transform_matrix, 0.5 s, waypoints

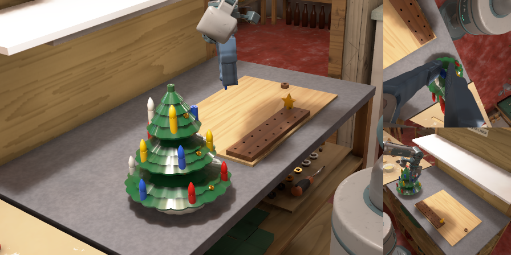R 402 152 242, -22 11 -97, -84 49 25, 13. Camera -447 891 690, 72 -53 -45, -61 -79 -6
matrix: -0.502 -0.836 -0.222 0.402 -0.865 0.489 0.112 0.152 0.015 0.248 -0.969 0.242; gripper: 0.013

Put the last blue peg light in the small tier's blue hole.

matrix: -0.508 -0.833 -0.219 0.383 -0.861 0.493 0.124 0.254 0.005 0.251 -0.968 0.277; gripper: 0.009
